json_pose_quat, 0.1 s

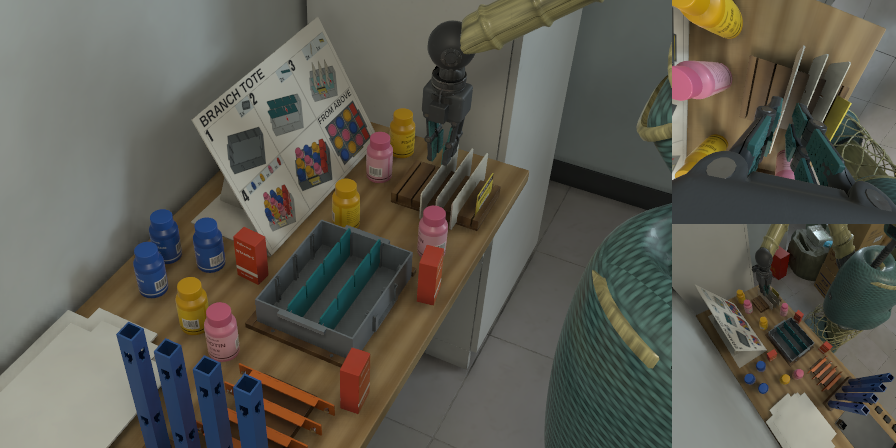R 674 -19 121, 0 0 -100, -84 -55 0, 17. Base. Camera -461 813 1187, 66 -34 -67, -47 -88 -1
{"arm": {"position": [0.674, -0.019, 0.121], "rotation": [0.001, -0.880, 0.475, -0.002], "gripper": 0.017}, "base": [0.000, 0.000, 0.000]}

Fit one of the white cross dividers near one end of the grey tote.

{"arm": {"position": [0.674, -0.018, 0.101]}}
